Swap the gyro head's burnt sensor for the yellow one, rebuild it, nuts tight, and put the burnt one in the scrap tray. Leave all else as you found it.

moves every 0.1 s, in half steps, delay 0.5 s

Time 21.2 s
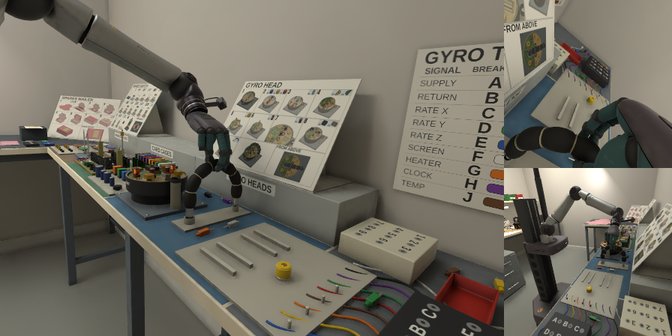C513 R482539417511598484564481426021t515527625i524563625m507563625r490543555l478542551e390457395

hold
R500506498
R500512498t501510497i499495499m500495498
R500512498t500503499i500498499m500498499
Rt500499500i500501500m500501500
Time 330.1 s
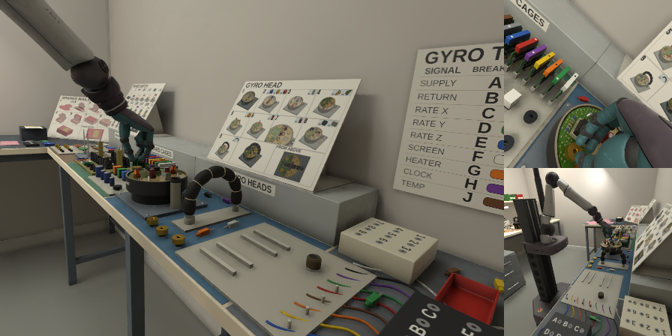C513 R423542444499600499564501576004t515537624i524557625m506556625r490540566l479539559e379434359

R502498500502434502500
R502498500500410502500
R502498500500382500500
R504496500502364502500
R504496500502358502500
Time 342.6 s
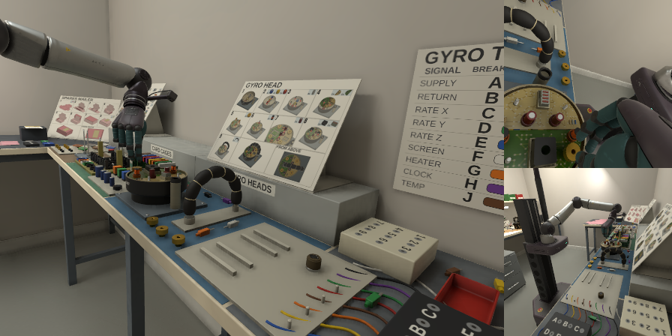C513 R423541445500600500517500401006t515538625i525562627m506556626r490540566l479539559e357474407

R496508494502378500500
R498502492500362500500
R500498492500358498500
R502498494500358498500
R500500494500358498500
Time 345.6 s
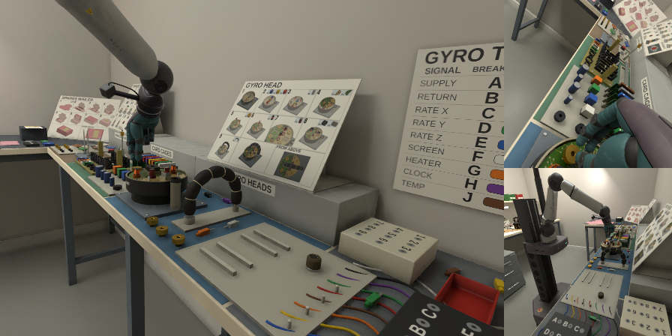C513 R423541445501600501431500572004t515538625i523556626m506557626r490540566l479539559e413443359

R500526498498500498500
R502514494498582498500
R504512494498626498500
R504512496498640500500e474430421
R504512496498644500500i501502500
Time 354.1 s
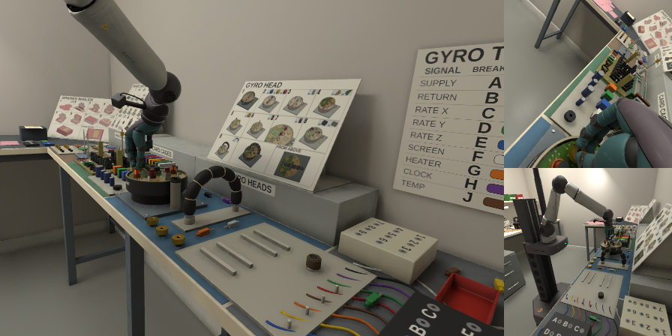C513 R423546445500600501432499574002t515537625i523553625m506556625r490540566l479539559e414445361

R498512494498556500500i502509503e433494524
R498512494498556500500i502509503m500501502e425498532
R498512496498554500500i502509503e417504538
R498512496498552500500i502510503e409510543
R496514496498550500500e405516547
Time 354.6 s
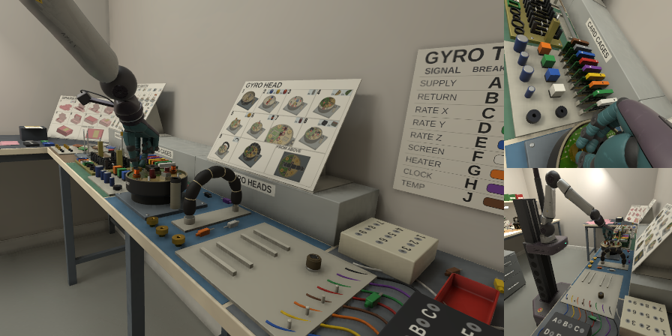C513 R423546444500600501511499599002t515537625i523554625m506556625r490540566l479539559e395436357

R496514496498550500500e403522547
R496514496498550500500i502511502e405526547
R496514498498560500500e390540555
R496514498498578500500i503511502
R496512498498594500500m500502502
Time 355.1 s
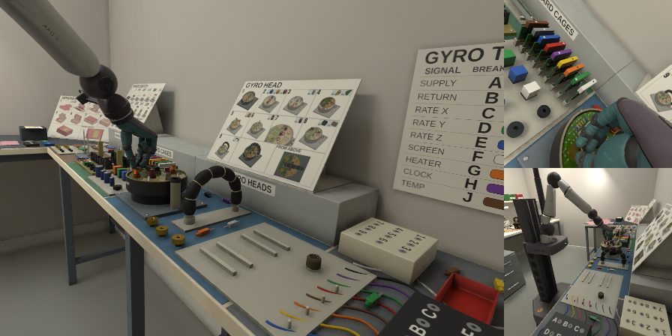C513 R423546444500600501550499587002t515538625i523554625m506556625r490540566l479539559e379435363

R496512498498610500500
R496512500500626500500i502510503e393620591
R496512502500636500500i502509503e433626600
R496512502500642500500
R498512502500644502500m501502502
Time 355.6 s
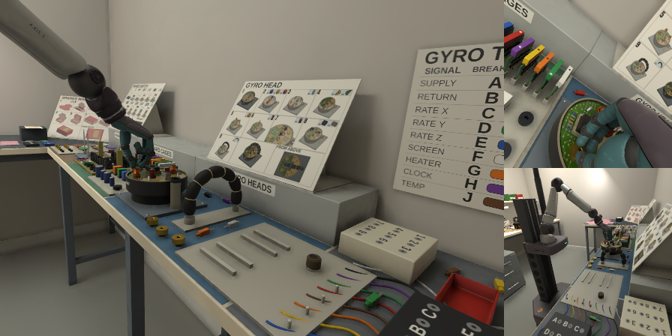C513 R423546444500600501581500558003t515538625i523556625m506556625r490540566l479539559e356441372

R498512504500644502500
R500512504500642502500i502508502
R500510504500638502500i502507502m500501501
R502488502500604502500
R502462500500558502500
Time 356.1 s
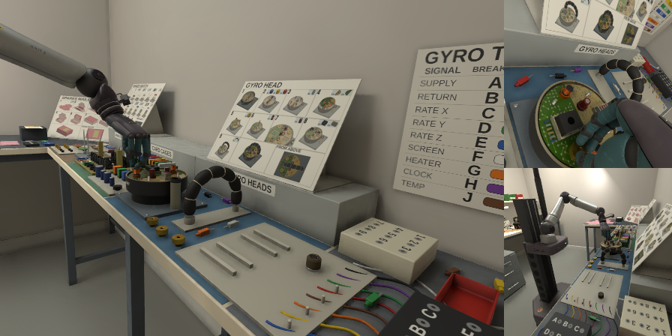C513 R423546444501600501596500471004t515538625i524557625m506557625r490540566l479539559e336465391

R502454498i501504501
Ri498495499m500499499
Ri498493498m500498499
R500496498i498494498
hold
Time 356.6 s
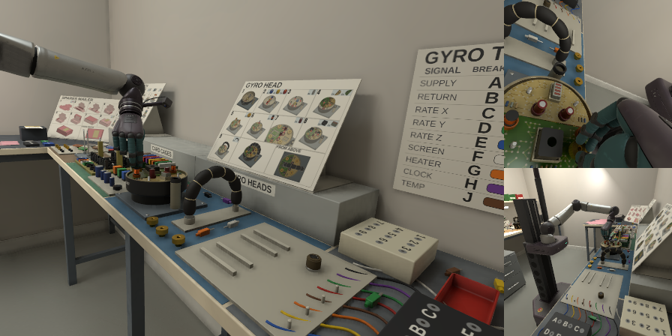C513 R423546445500600500525500403006t515538625i525559626m507558626r490540566l479539559e351481410

R500498496500498498500
R498504496500462498500e464496487
R498510496500416500500
R496508494500378500500
R498504492500362500500
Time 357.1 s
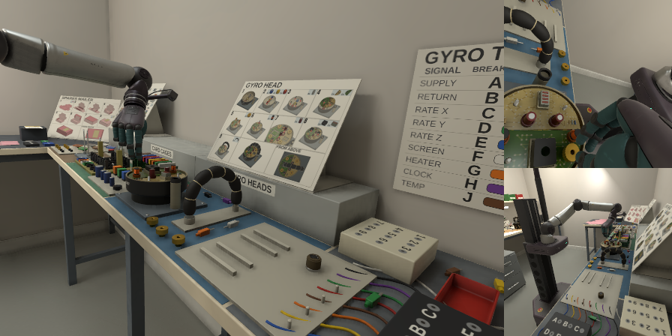C513 R423540445500600500516500401004t515538625i524557626m507556626r490540566l479539559e354479410

R498500492500358498500
R500500494500358498500
R500498494500358498500
R502500494502358498500
R500500494502368498500
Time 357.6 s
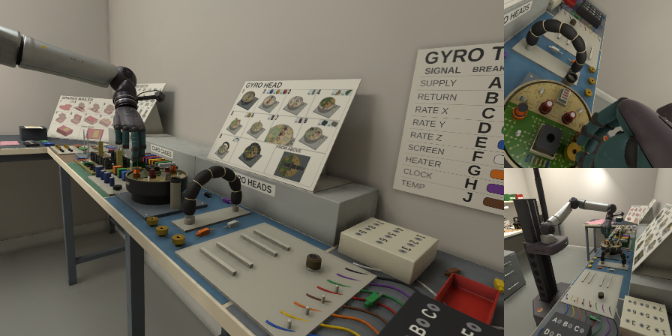C513 R423542445499600500561501421004t515538625i523557625m507556626r490540566l479539559e345475404

R500500494502382498500
R500500496502394498500
R502498498502410498500e624440432
R502494498502426500500e610458445
R502494498502436500500e597472455
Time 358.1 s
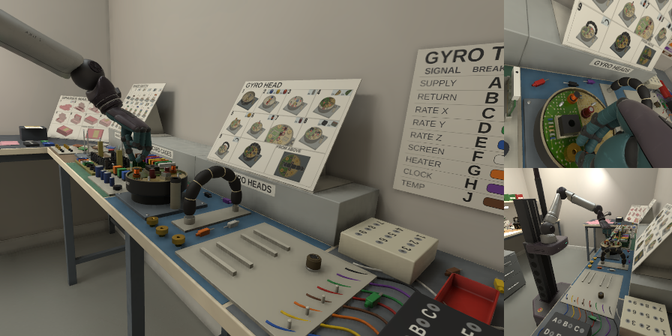C513 R423542444499600499599501515004t515538625i523557625m507556626r490540566l479539559e340454382

R502494498502440500500
R504496496502440500500e589488463
R504496496502438500500e579494472
R502496498502436500500
R500496500502434500500
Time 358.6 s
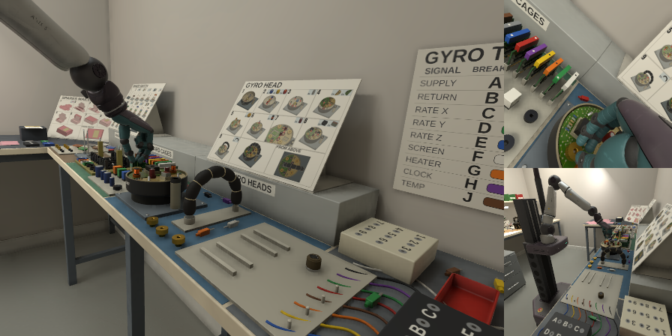C513 R423542444500600499565501576004t515538625i523557625m507556626r490540566l479539559e365437365

R502496500502430500500
R502496500502410502500
R502498500500386502500
R504498500500368502500e587540545
R504498500500360502500
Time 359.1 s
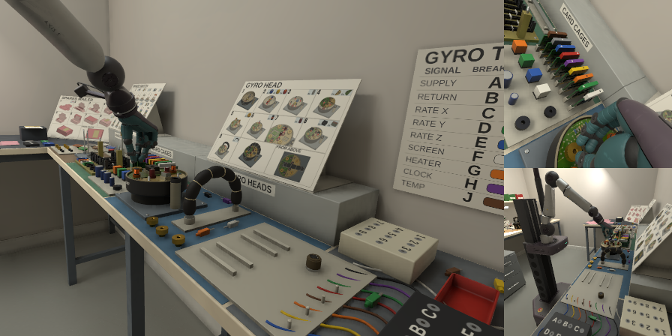C513 R423542444501600499525501597004t515538625i523557625m507556626r490540566l479539559e383434358

R502500498500358502500
R502502496500358500500
R502506496498358500500
R502512498498358500500e545578589
R500524500496358500500
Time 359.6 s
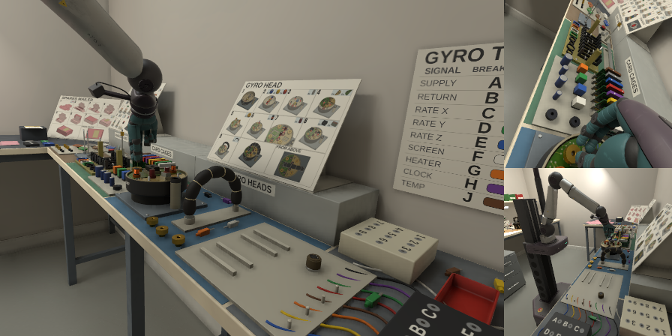C513 R423542445501600500450501586004t515538625i523557625m507556626r490540566l479539559e399438360

R498534500496368498500
R498532498496440498500
R502522496498526498500
R504510494498594498500
R506510494500622500500e488448440
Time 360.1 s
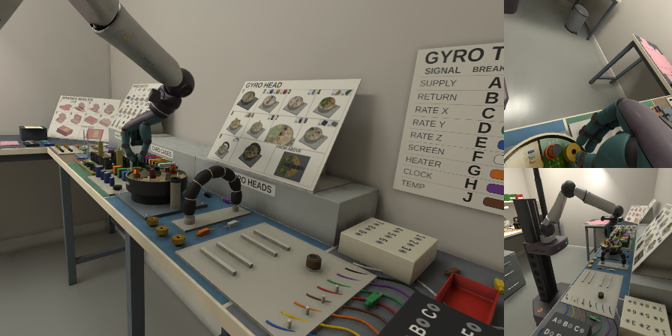C513 R424543445500600502400500497004t515538625i523557625m507556626r490540566l479539559e415452375

R504510494498628500500i501501501m500501500
R504510494498630500500
R502510494498630500500
R502510492498630498500i501504502m500501501
R502510492500630498500
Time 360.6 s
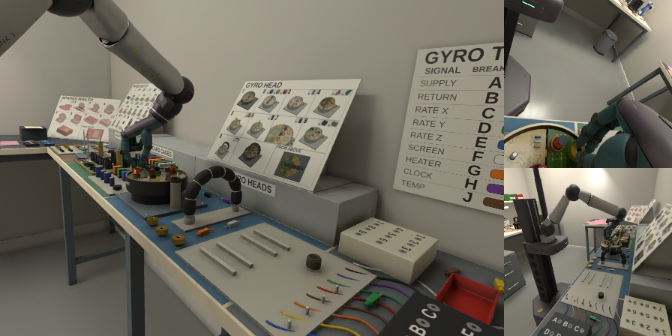C513 R423547445500600501401500489003t515538625i523555625m507556625r490540566l479539559e417458381

R500510492500630498500i501505502m499502501e419452454
R500510492498628500500i501506502e411460469
R498512492498626500500i501507502e408470485
R498512492498608500500i501508502
R498512492500584500500
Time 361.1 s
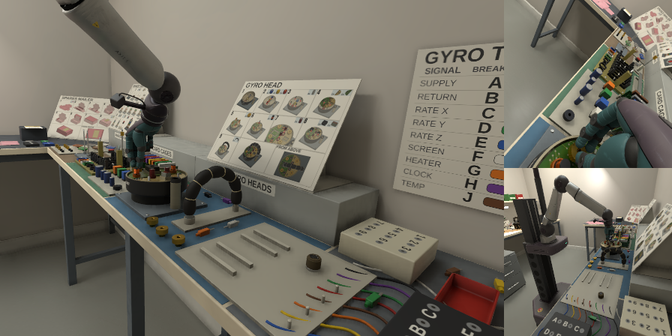C513 R423547445500600500434499575002t515537625i524553625m506556625r490540566l479539559e409445367

R498512494498564500500i501508502m501500501
R498512494498558500500i501508502
R498506496498552500500m501499501e417506532
R496478496498536500500
R496456496i502507502
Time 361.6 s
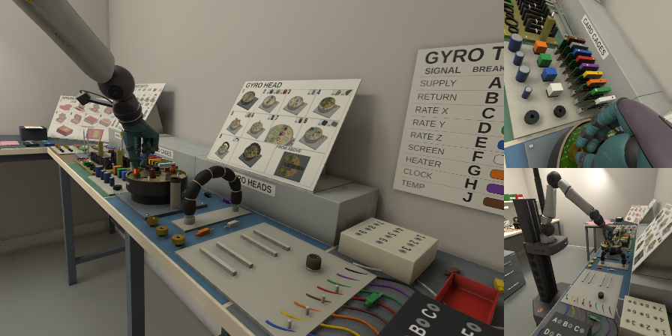C513 R423547444500600500518500598003t515537625i523554625m506558625r490540566l479539559e390436360

R498454498i501500500
Ri500495499m500499499
hold
R500498498i499496499
hold
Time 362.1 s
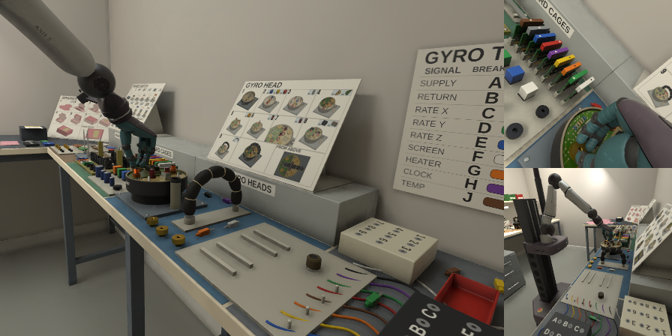C513 R423545444500600500552500586007t515538625i524561627m507557626r490540566l479539559e374436364

R500500496500496500500
R500504496500476500500
R502506496500458500500e560494484
R504506496502444500500
R504506498502436500500e566502494
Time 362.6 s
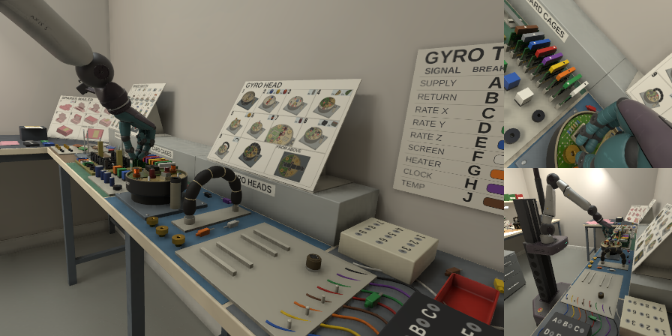C513 R423540444500600500553500585004t515538625i524557626m507556625r490540566l479539559e370435362

R502502500502418500500
R502500502502400500500
R504496500502386500500
R504498500502378500500
R504498498500374500500
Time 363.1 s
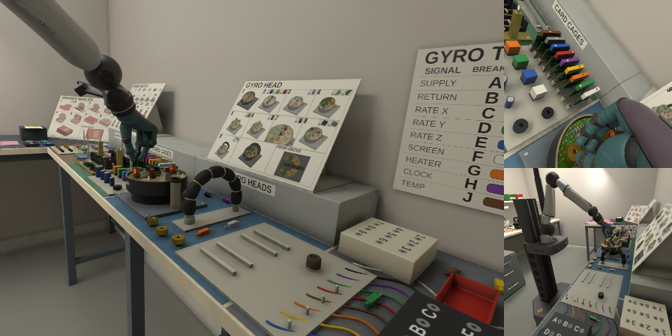C513 R423542444500600499531501595003t515538625i524556626m507556625r490540566l479539559e378434360

R502500498500372502500
R502500498498372502500
R502500498498372502500
R502504498498372500500
R502512498498372500500
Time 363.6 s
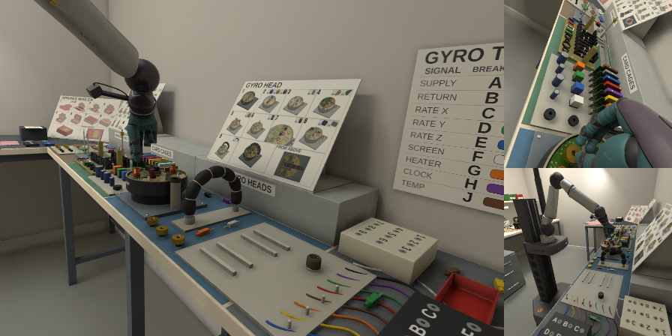C513 R423542444501600500455500589003t515538625i524556626m507556625r490540566l479539559e394438363

R500522498498370498500e520570579
R498532500498376498500e506566578
R498532498498444498500e501538544
R500528498498532500500e504502498
R504520494498602498500e501466460
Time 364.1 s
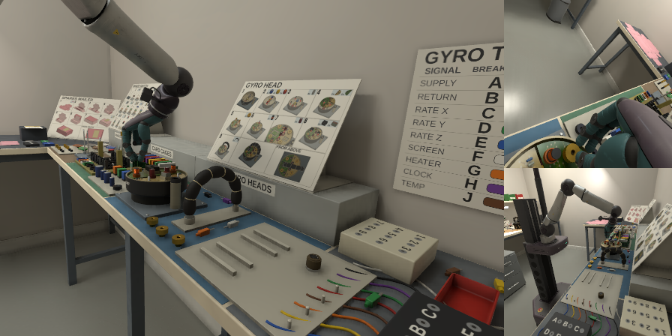C513 R424542445500600501401500514003t515538625i524556626m507556625r490540566l479539559e408449377

R506520496498632500500e492448442
R504520496498640500500i500503501e476440435
R506518496500644500500i500504502
R504518496498644498500i500505502
R504518494498644498500i501507502m499501501
